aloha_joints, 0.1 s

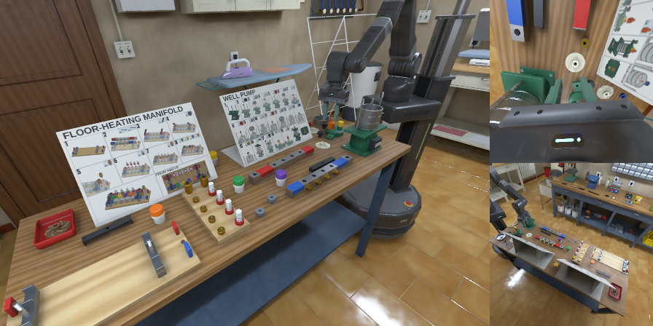R joints -30 49 76 0 56 -9, 580 220 920, 0 0 -100, 62 -79 0, 35. Torso joints 486. Base. Camera 1131 1086 1297, -16 -84 -52, -98 21 -4
[-0.516, 0.847, 1.320, 0.000, 0.973, -0.148, 0.32, 0.486, 0.000, 0.000, 0.000]

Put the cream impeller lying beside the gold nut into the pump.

[-0.500, 0.902, 1.319, 0.000, 0.920, 0.002, 0.32, 0.486, 0.000, 0.000, 0.000]
